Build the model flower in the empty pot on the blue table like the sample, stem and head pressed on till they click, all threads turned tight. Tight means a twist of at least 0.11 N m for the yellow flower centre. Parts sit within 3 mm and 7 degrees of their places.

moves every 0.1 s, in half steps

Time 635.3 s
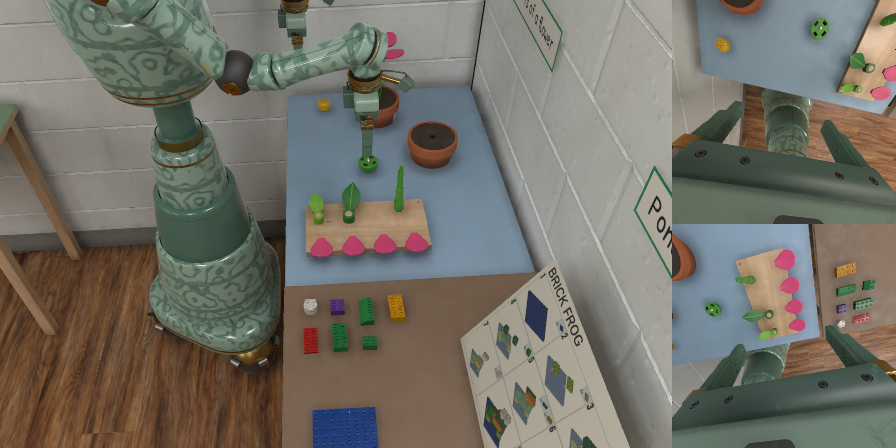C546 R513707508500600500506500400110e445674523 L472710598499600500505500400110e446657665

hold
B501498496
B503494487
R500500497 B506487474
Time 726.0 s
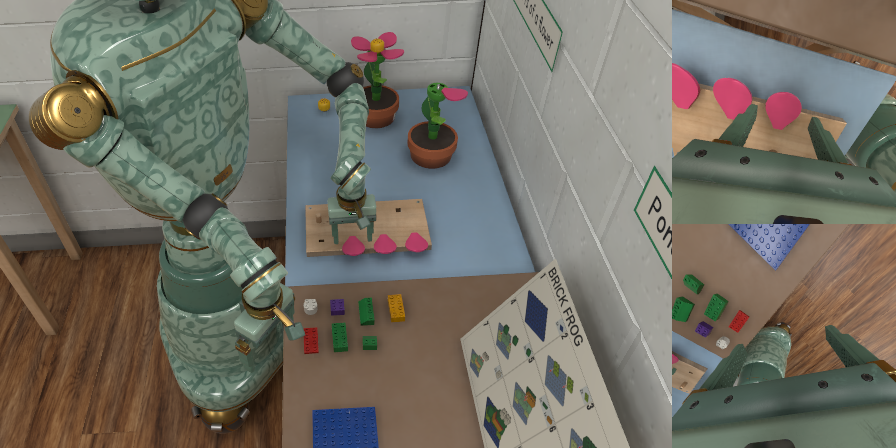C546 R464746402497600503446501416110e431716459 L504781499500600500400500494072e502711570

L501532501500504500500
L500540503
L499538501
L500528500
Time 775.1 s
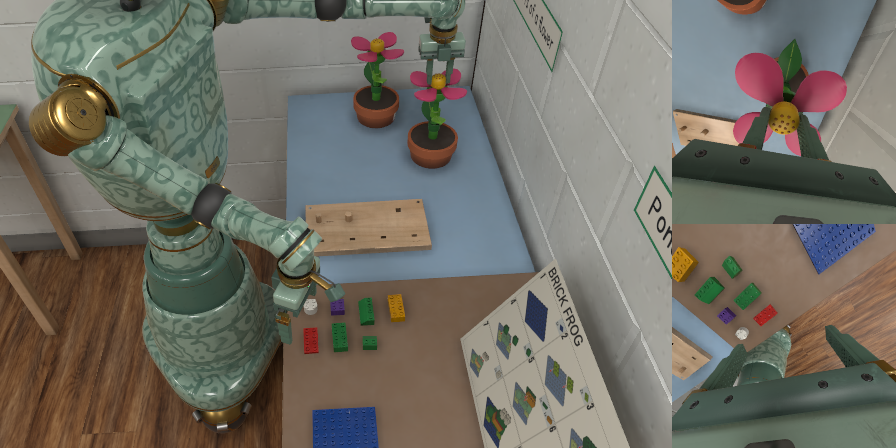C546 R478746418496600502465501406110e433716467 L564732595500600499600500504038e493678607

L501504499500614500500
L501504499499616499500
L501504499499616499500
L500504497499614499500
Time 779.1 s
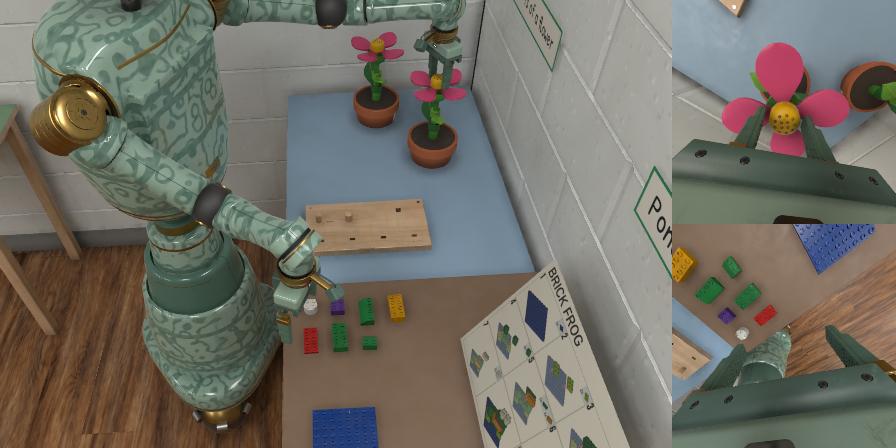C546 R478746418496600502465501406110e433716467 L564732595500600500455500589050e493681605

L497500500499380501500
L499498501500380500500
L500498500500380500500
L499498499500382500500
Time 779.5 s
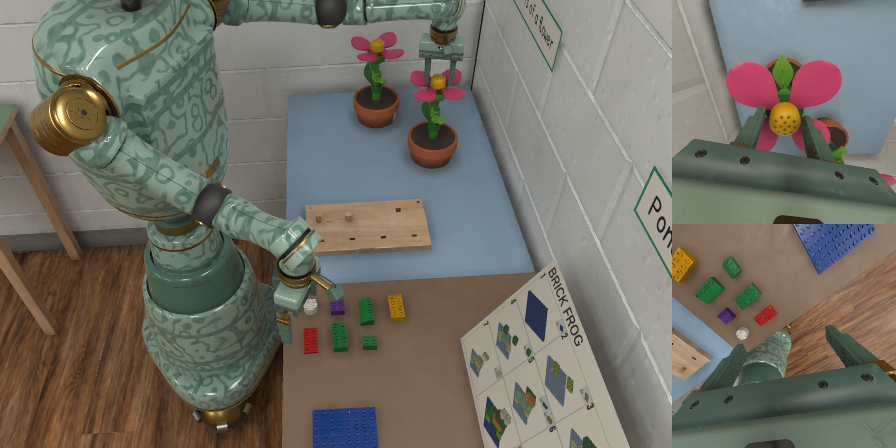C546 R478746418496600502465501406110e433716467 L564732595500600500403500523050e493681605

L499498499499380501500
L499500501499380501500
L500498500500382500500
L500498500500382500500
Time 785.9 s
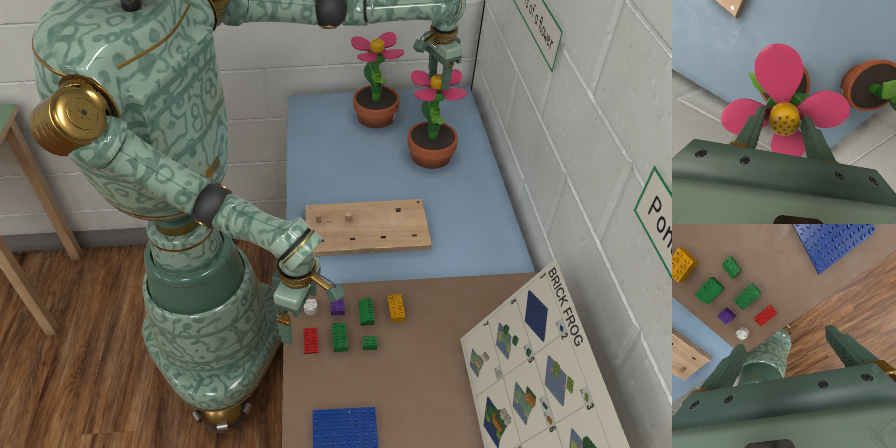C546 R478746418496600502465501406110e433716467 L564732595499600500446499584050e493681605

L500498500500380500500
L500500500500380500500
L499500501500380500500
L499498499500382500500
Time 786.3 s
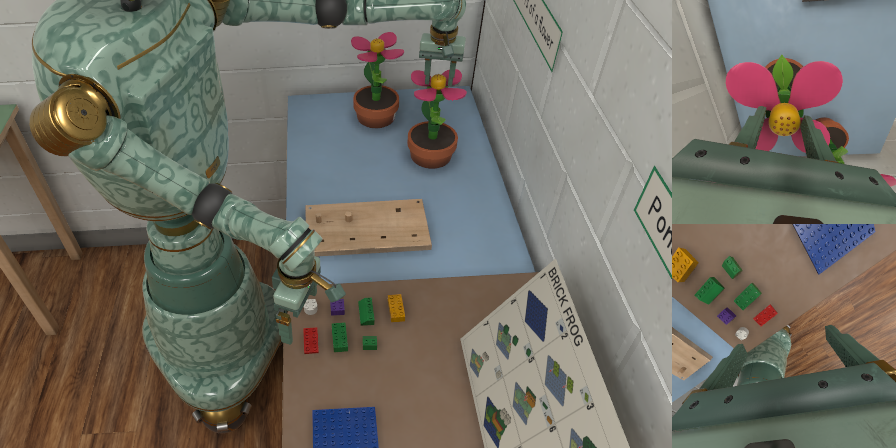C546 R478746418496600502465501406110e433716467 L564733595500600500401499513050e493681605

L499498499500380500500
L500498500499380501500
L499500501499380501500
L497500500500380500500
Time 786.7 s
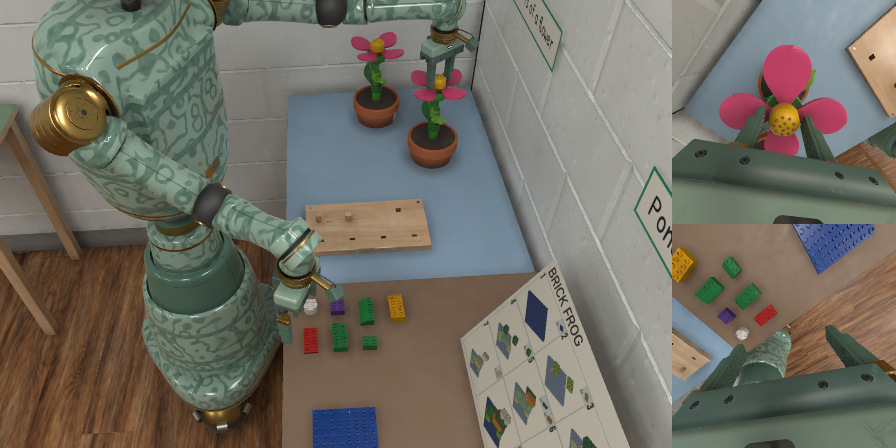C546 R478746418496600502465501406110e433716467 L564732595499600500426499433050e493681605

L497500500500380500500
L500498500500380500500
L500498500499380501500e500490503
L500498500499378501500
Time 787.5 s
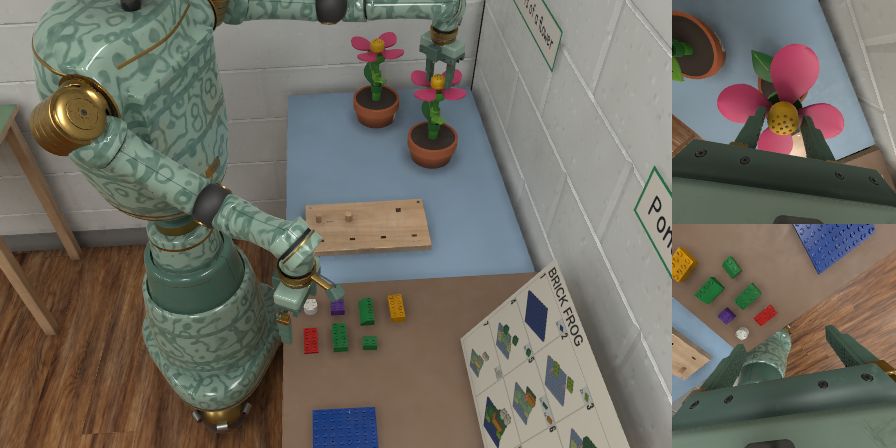C546 R478746418496600502465501406110e433716467 L564732595499600501578501438050e493679606

L500500500500380500500
L499500499499380499500
L497498500499388499500
L499498501500428500500
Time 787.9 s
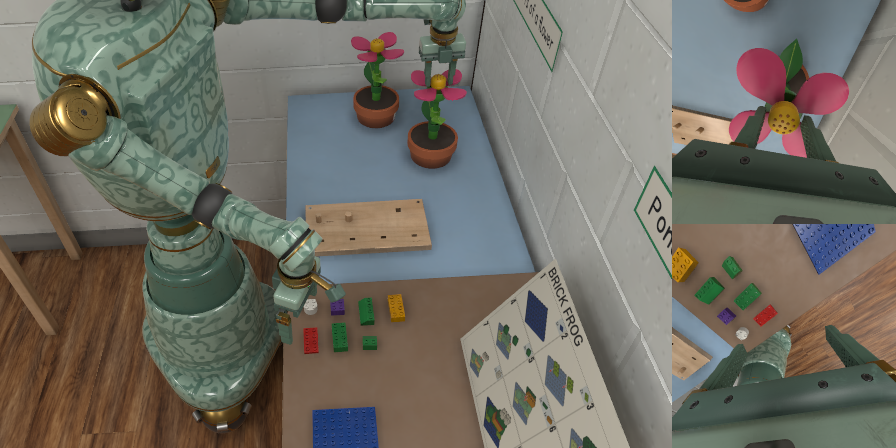C546 R478746418496600502465501406110e433716467 L564732595500600500598500518050e493679607

L500498500500472500485
hold
hold
L499500501
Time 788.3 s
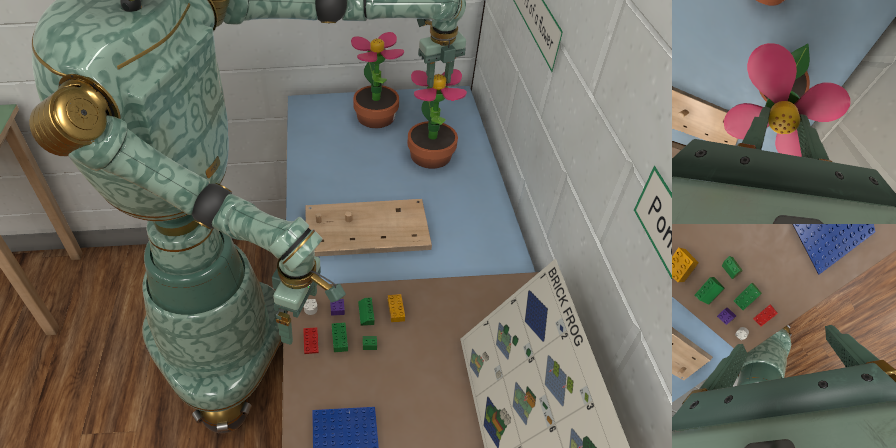C546 R478746418496600502465501406110e433716467 L564732595500600500595500530039e493679606

L499500501500508500500
L499500501500548500495
L499500501500592500500
L500500500500614500500
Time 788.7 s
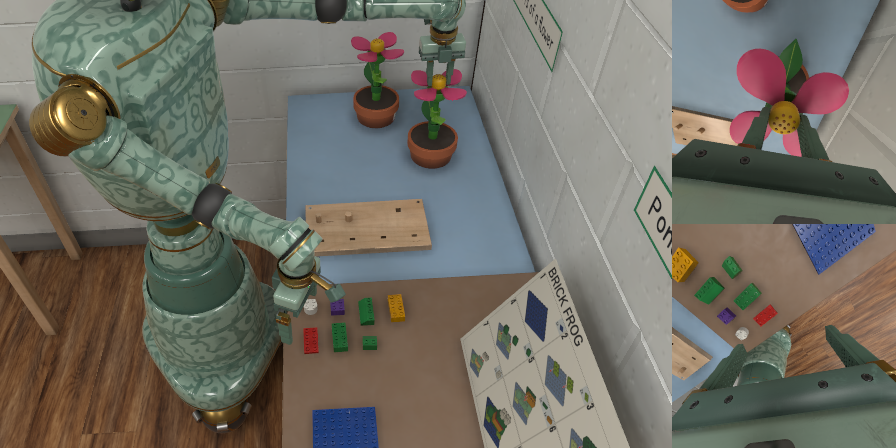C546 R478746418496600502465501406110e433716467 L564732595500600500600500497039e493679606

L500500500500620500500
L500500500501620499500
L500500500501620499500
L500500500501618499500
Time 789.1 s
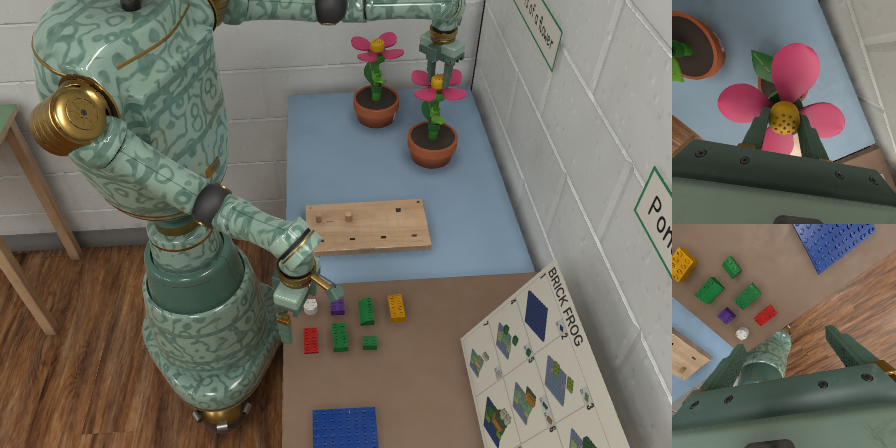C546 R478746418496600502465501406110e433716467 L564732595499600500563500422039e493680606

L500500500501620499500
L500500500500620500500
L500500500500620500500
L501500499501620499500
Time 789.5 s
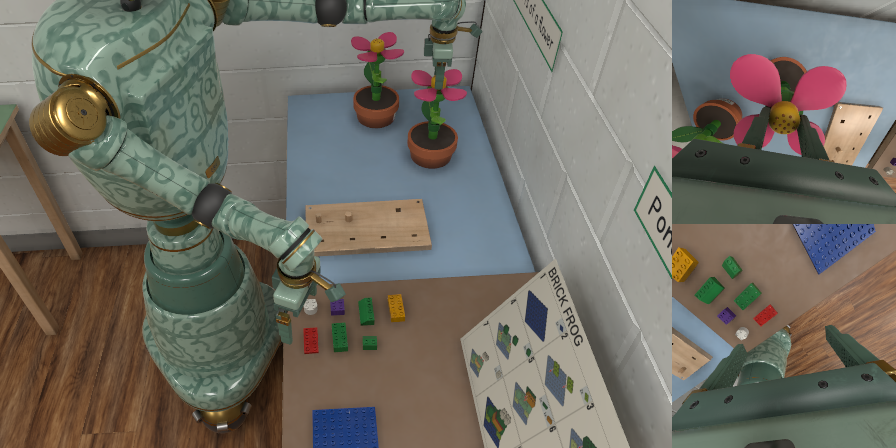C546 R478746418496600502465501406110e433716467 L564732595499600500492500400039e493681605

L501500499501620499500
L501500499499620499500
L501500499499620499500e499498504
L500500497500620497500
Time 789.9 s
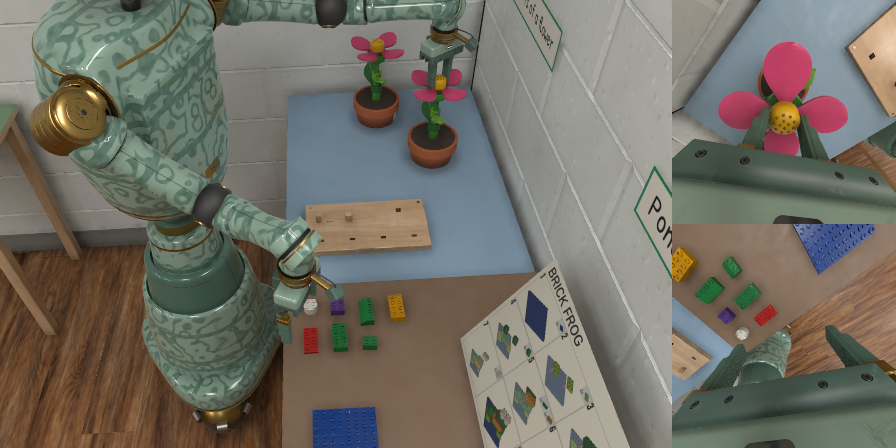C546 R478746418496600502465501406110e433716467 L564733595499600500413499451039e493681605

L500500497501620499500
L500500497500620500500
L500500497499620499500
L500500497499620499500
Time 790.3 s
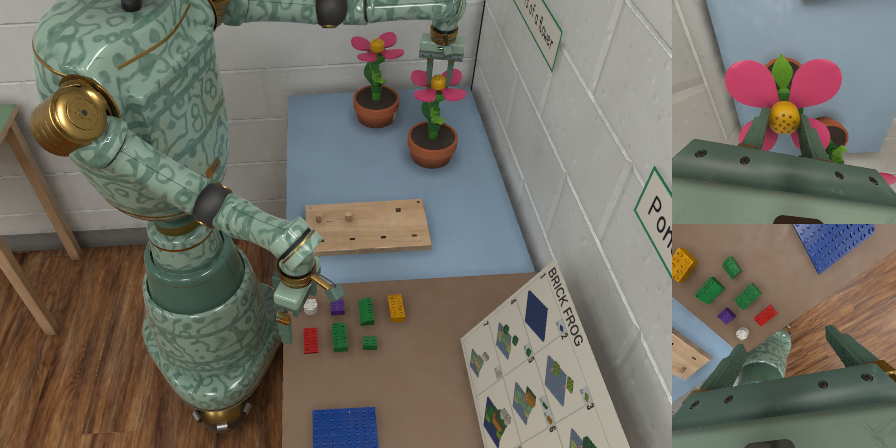C546 R478746418496600502465501406110e433716467 L564733595499600501403499524039e493681605

L500500497499620499500
L500500497499620499500
L500500497499618499500
L499500499499620499500
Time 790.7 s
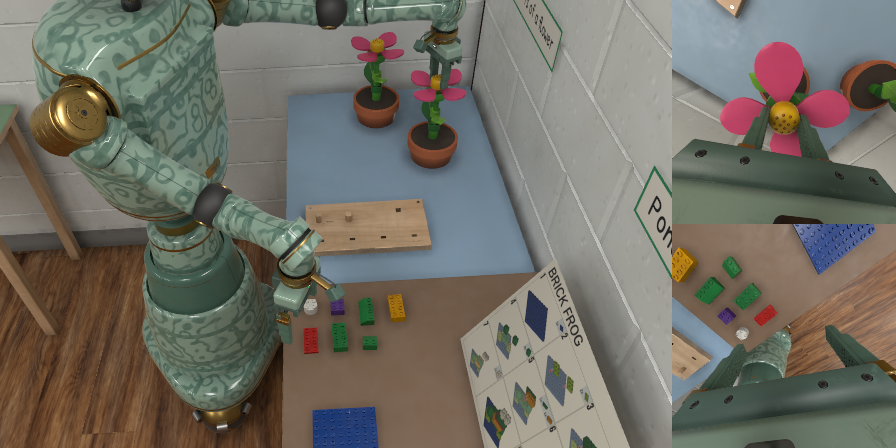C546 R478746418496600502465501406110e433716467 L564733595499600501466499594039e493682604

L499500499499620499500
L499500499499620499500
L499500499500612500500
L499500499499572501500
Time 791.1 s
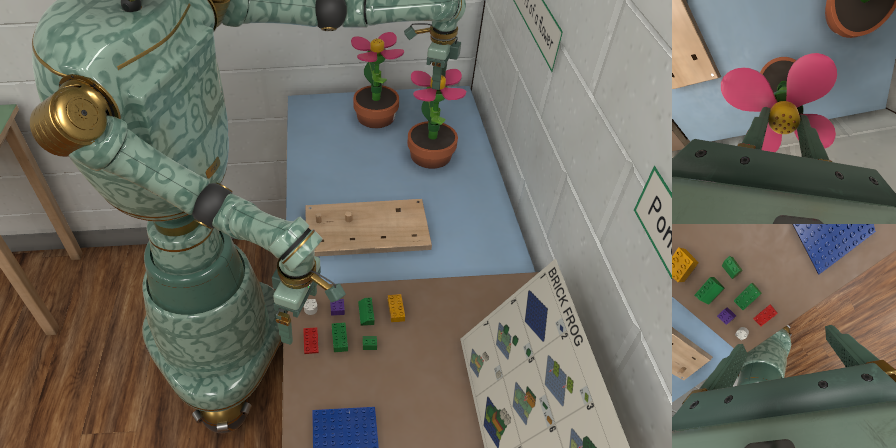C546 R478746418496600502465501406110e433716467 L564733595500600501540499592039e493682604

L499500499499528501500
hold
hold
L499500499499498499511
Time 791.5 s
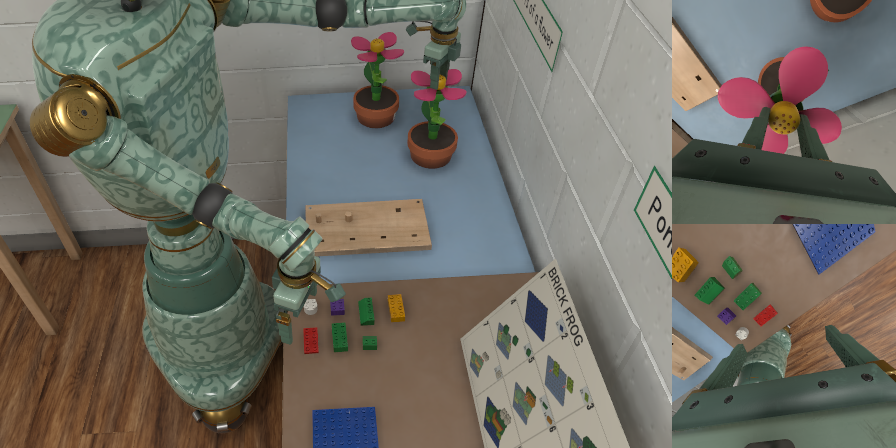C546 R478746418496600502465501406110e433716467 L564733595499600501559500581039e493682604

hold
hold
hold
L499498501500492500500
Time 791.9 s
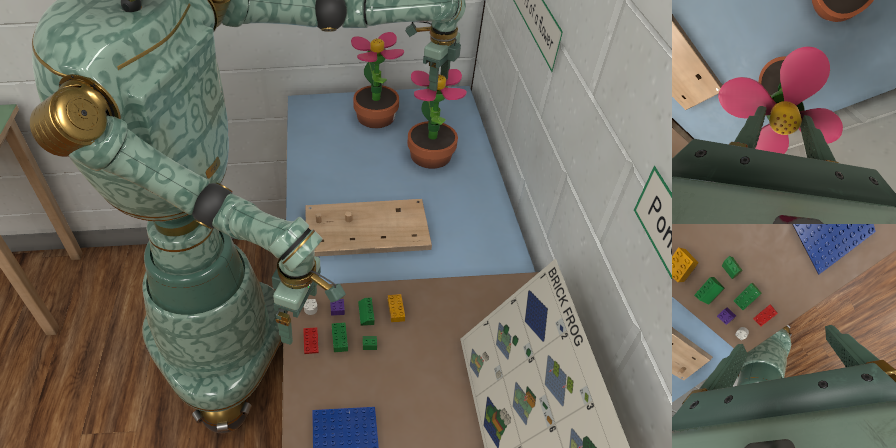C546 R478746418496600502465501406110e433716467 L564733595500600500558500582050e493683604

L499498501500454500500
L499498501499410501500
L500498500499388501500
L500500500500384500500
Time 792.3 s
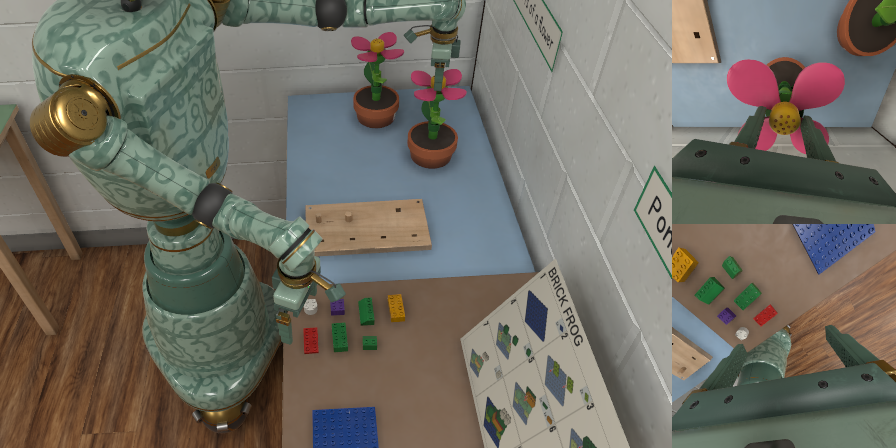C546 R478746418496600502465501406110e433716467 L564733595499600500509500600050e493682604

L499500499500382500500e500492506
L497498500500382500500
L499498501500382500500
L500500500499384501500
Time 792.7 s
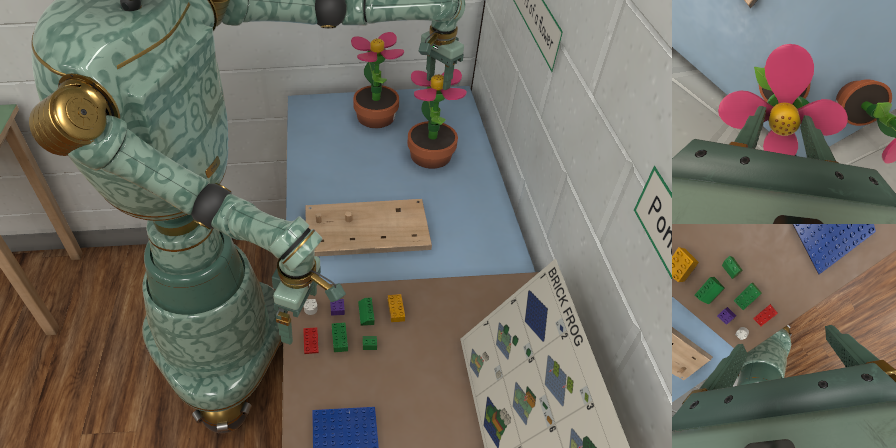C546 R478746418496600502465501406110e433716467 L564733595500600500430500572050e492681605

L500498500499384501500
L499498499500384500500
L499498499500382500500
L500500500499382501500
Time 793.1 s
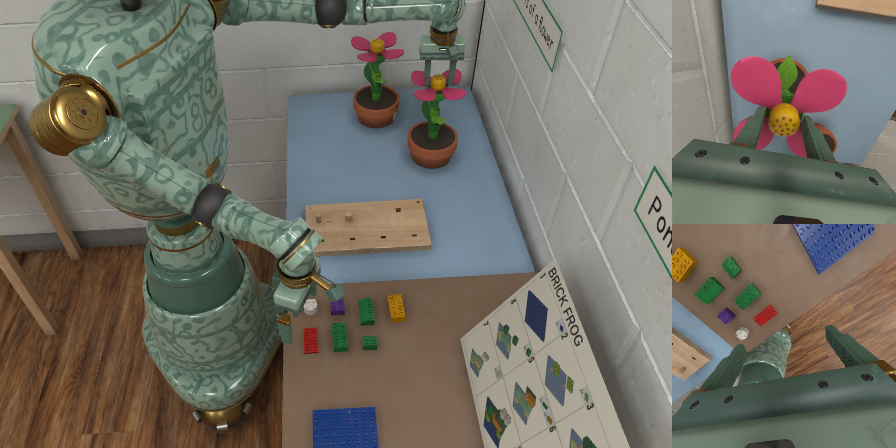C546 R478746418496600502465501406110e433716467 L564733595500600500400500496050e493681605

L500498500499382501500
L499498501500384500500
L497498500500384500500
L497500500500382500500
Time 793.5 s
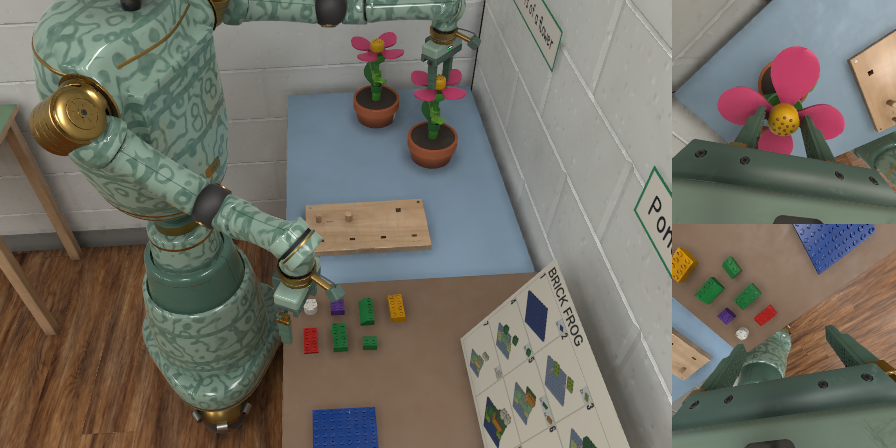C546 R478746418496600502465501406110e433716467 L564733595500600500437500422050e493681605

L500500500499382501500
L500498500499390501500
L499498501500430500500
L497498500500474500485
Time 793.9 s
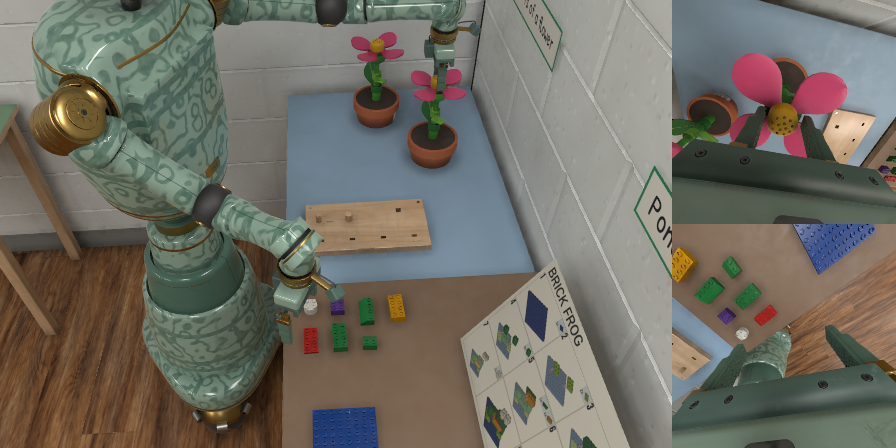C546 R478746418496600502465501406110e433716467 L564733595500600500502500400050e493680605

L497500500500496500500
hold
hold
hold
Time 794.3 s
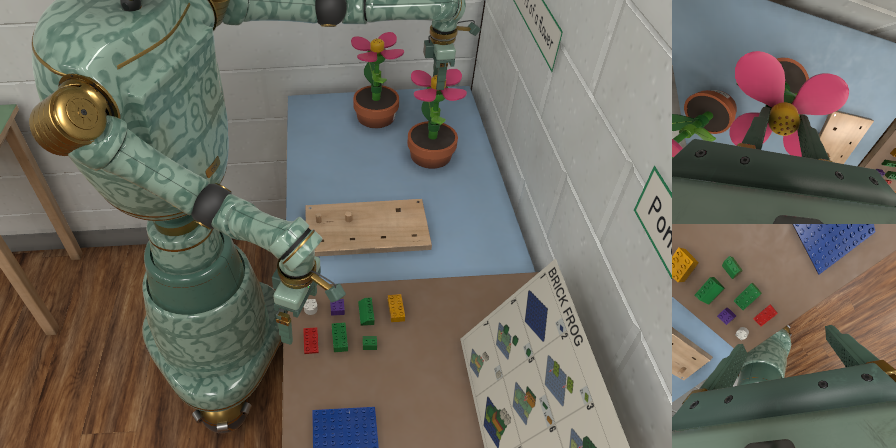C546 R478746418496600502465501406110e433716467 L564733595500600500506500400039e493681605

L500498500
L500498500500508500500
L500498500500548500495
L500498500500592500500
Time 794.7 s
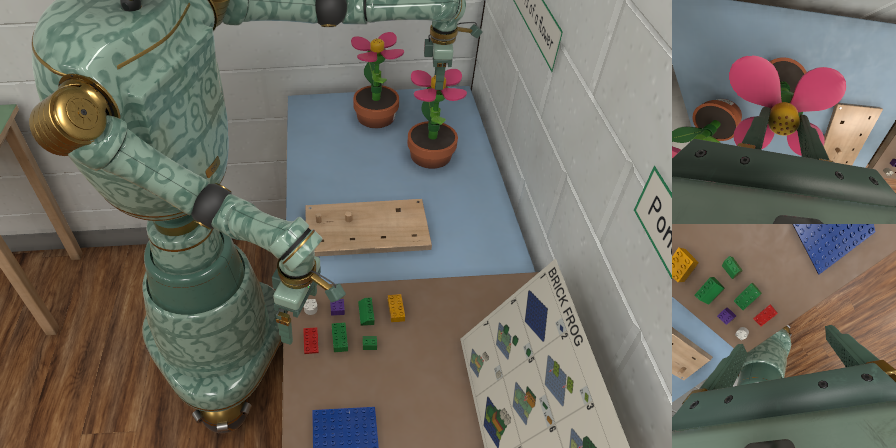C546 R478746418496600502465501406110e433716467 L564733595499600500483500401039e493680605

L500498500500616500500
L500498500501620499500
L500498500500620497500
L500498500500622497500
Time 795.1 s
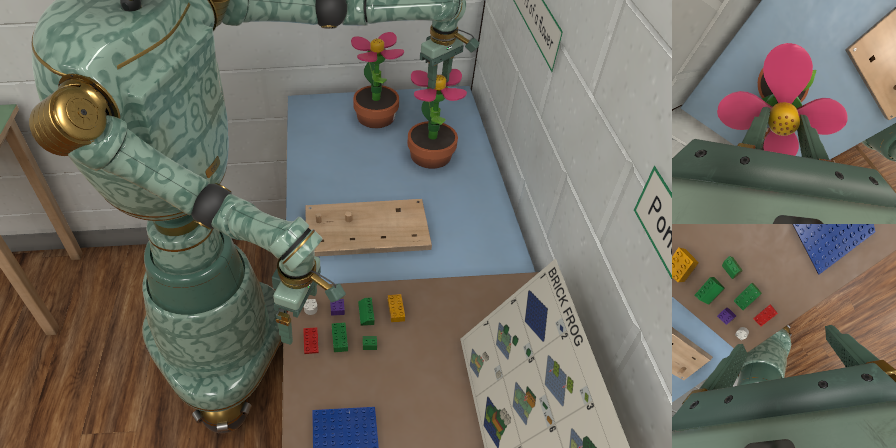C546 R478746418496600502465501406110e433716467 L564733595499600500414499449039e493681604

L500498500500622497500
L500498500501620499500
L500498500501620499500e500498503
L500498500500616497500
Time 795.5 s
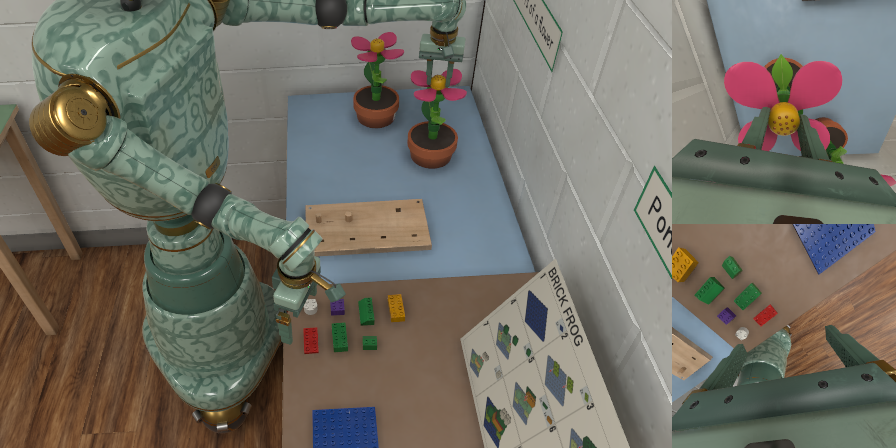C546 R478746418496600502465501406110e433716467 L564733595499600500406499533039e493681604

L500498500499596499500
L500498500500570500500
L501498499501538499500
hold
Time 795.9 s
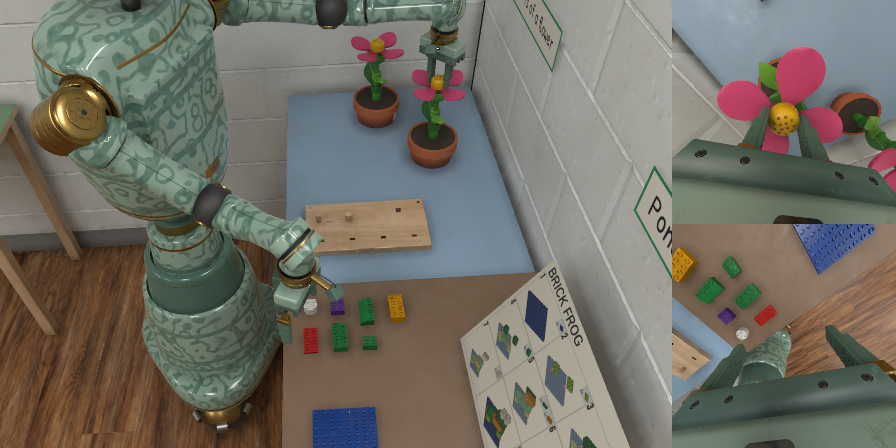C546 R478746418496600502465501406110e433716467 L564733595499600501427499568039e493681604

L499498499499504499500
hold
hold
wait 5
L499498499500514500500
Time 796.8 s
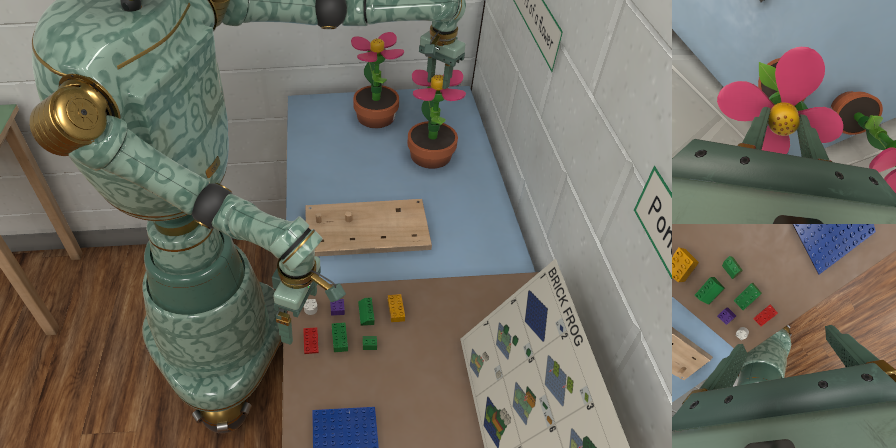C546 R478746418496600502465501406110e433716467 L564733595499600500427499569038e493682605

L499498499500522500500
L499498499500518500500
hold
hold
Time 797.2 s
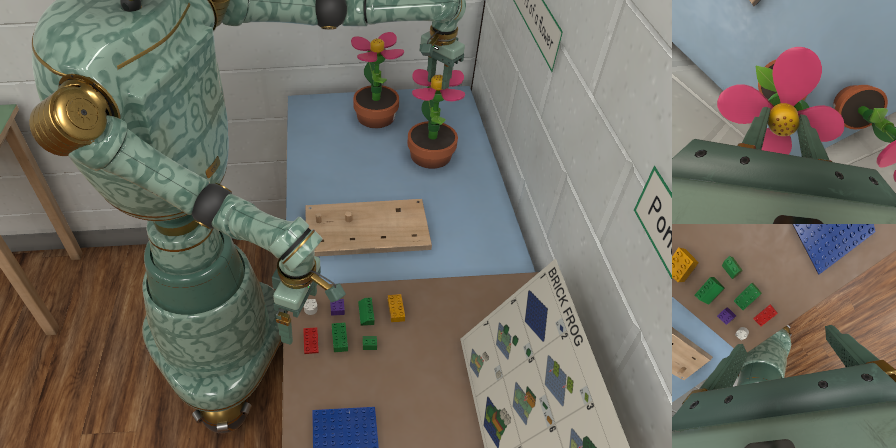C546 R478746418496600502465501406110e433716467 L564733595499600501434499575039e493682604

L500498500499482499500
L500498500499464499500
L500498500500470500500
L500498500500486500500
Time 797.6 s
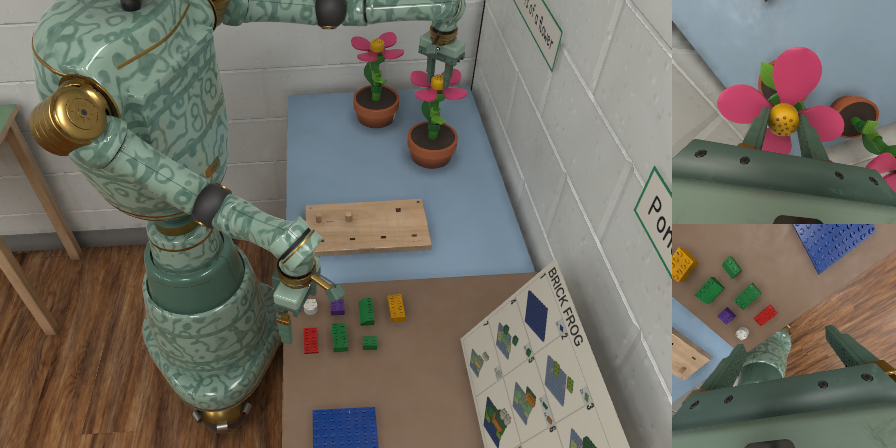C546 R478746418496600502465501406110e433716467 L564733595499600500423499563038e493682604

hold
hold
L500498500500500500521
hold
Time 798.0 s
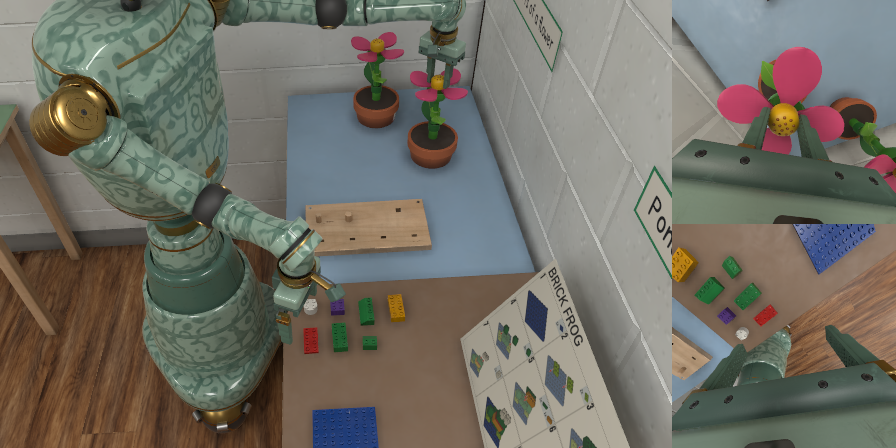C546 R478746418496600502465501406110e433716467 L564733595499600500421499562038e493681604

hold
hold
L497494500
L497468500
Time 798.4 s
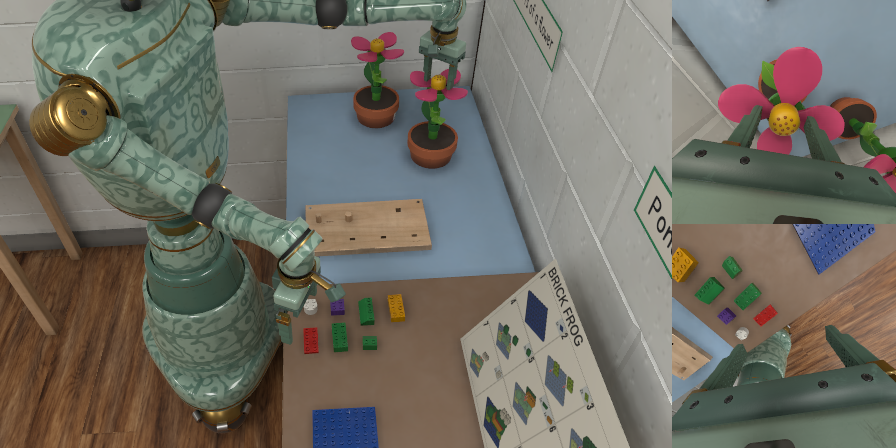C546 R478746418496600502465501406110e433716467 L564732595499600500422499562059e493681604

L497440500499500499504
L489428495
L476430491500500500514
L460444484
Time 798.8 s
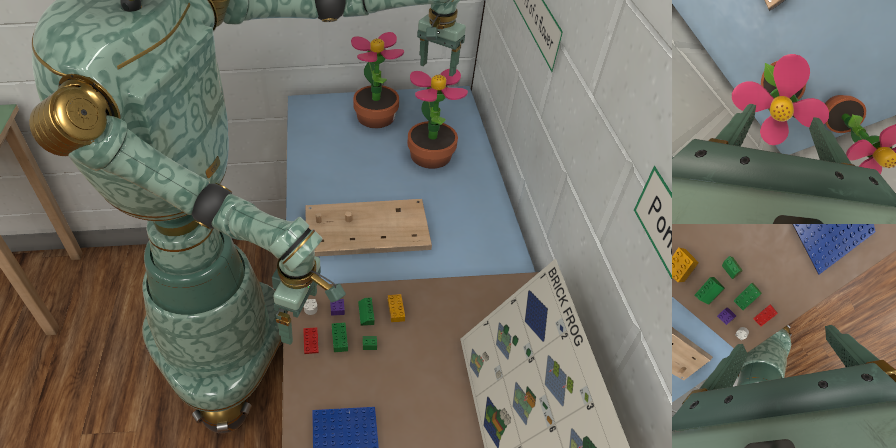C546 R478746418496600502465501406110e433716467 L562719594500600500422500562077e492678608

L446458476500500500512
L436470472
L437476473500500503500
L459486482
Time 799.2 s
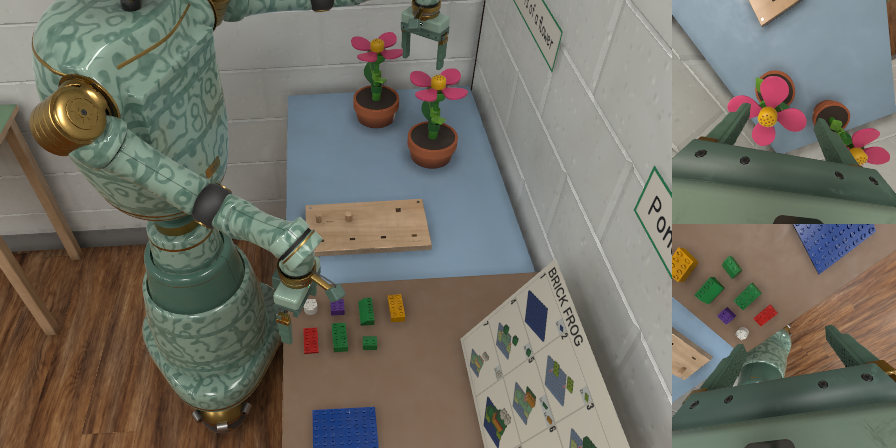C546 R478746418496600502465501406110e433716467 L550712588501600501422500562089e487676618

hold
L496500499
hold
hold
